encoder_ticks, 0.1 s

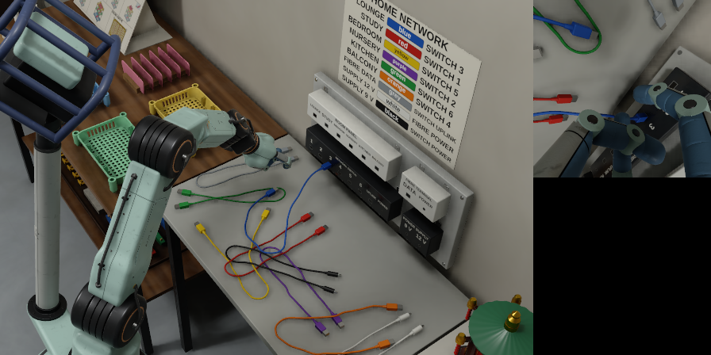R joints -29 16 102 -53 26 68, 558 233 129, 60 2 -80, 80 5 60, 31, tips 0 29 102, 19 11 146, -18 10 146. Torso joints 114. Base. Camera -269 -919 1465, 40 59 -70, 83 -56 1
1713,2231,3207,1441,2345,2817,31,0,29,102,19,11,146,-18,10,146,114,0,0,2048

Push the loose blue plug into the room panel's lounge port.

1690,2260,3251,1334,2312,2946,32,0,29,102,19,10,146,-18,10,146,114,0,0,2048
